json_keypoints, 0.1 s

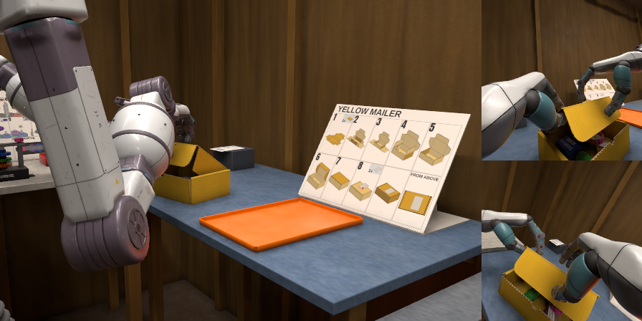R 602 -24 154, 37 22 -90, 91 11 40, 58, tips 22 18 153, 30 97 154, 6 97 154. L 644 75 142, 18 -80 -57, -65 34 -68, 1, tips 18 -46 152, 25 -67 153, 6 -68 152. Base. Camera -427 -907 362, 83 53 -19, 54 -84 0
{"right": {"points": [557.0, -50.1, 262.5, 566.4, -28.3, 138.5, 637.5, -19.4, 170.2], "thumb": [21.8, 18.2, 153.0], "index": [30.0, 96.8, 154.4], "middle": [5.9, 97.1, 154.1]}, "left": {"points": [622.9, 171.1, 210.8, 637.6, 78.5, 135.2, 651.1, 71.6, 149.2], "thumb": [18.0, -46.2, 152.1], "index": [24.9, -66.8, 153.4], "middle": [6.4, -67.8, 152.4]}, "base": [0.0, 0.0, 0.000]}

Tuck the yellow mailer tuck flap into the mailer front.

{"right": {"points": [563.9, -38.8, 259.5, 566.1, -26.9, 133.6, 639.9, -16.1, 161.1], "thumb": [21.4, 18.5, 152.9], "middle": [5.9, 96.9, 154.1]}, "left": {"points": [618.0, 171.4, 205.3, 635.3, 79.4, 129.5, 647.8, 72.5, 143.5], "thumb": [23.3, -78.2, 138.2], "index": [28.6, -46.9, 144.7], "middle": [6.7, -60.7, 149.1]}, "base": [0.1, 0.1, 0.000]}
